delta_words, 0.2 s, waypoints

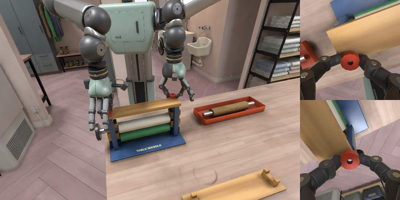R -176 335 477, -1 100 1, -13 1 -99, 20, tips 0 -20 143, 23 79 145, 0 18 145, -23 86 142. L 81 334 588, -1 100 0, -99 -1 17, 20, tips 0 20 144, 23 -78 145, 0 -18 146, -23 -84 143. Base. Camera 544, -3 52 86, 100 5 0

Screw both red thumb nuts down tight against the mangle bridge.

R up 2 away 1 tipaway 0 close 15t500530484i500500500m500456472r500501500 L away 1 cw 5 close 15t500468483i500499500m500543473r500494496 B500500500
